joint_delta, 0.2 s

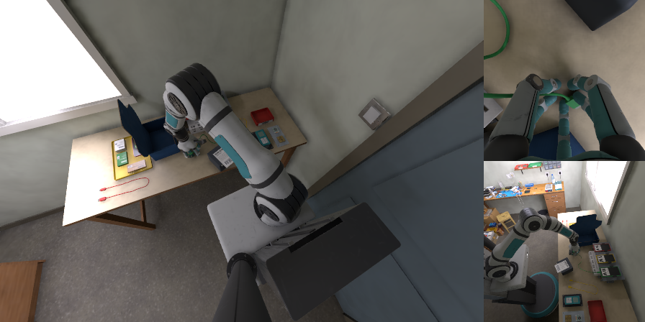R joints -23 49 97 -9 36 -64, 568 194 868, 0 -11 -99, -8 99 -11, 30, tips 0 -22 146, 21 -7 146, 14 18 147, -15 19 147, -21 -7 146. Torso joints 766. Base. Camera 0 160 1693, 41 -21 -89, -44 -90 0

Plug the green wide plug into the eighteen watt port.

R500500500500500500485t500501500i500500500m494501499r507499498l500500500 B500500500
